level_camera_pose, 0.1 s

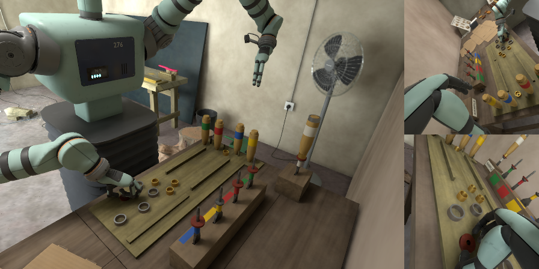R -199 490 490, 0 100 8, 100 0 1, 21, tips 13 16 91, 14 62 92, 5 37 62. L 209 214 816, 0 100 0, 25 0 97, 81, tips 13 10 103, 20 -89 104, 5 -89 105. Base. Camera 491, 2 48 88, 100 -5 0
R450623373500600508600500501021t500500500i500500500m500500500 L552553454500600500525500597081t500500500i500500500m500500500 B500500500

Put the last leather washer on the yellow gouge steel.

R450624372500600508600500501017t500502500i501495500
